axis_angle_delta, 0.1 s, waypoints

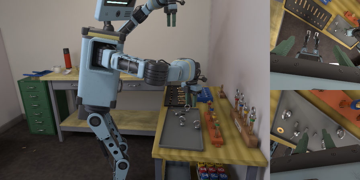R 475 -307 104, 1 0 -100, 44 -90 0, 40. L 453 26 536, 1 0 -100, 0 -100 0, 110. Base. Camera 71 -1334 558, 8 95 -31, 99 -10 -6

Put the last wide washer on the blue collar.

right position: -4.0 9.2 -3.0; rotation: 0.00 0.02 1.00 27.9
left position: 0.0 -0.1 0.0; rotation: -0.30 0.95 0.04 0.5
base: 0.0 0.0 0.0
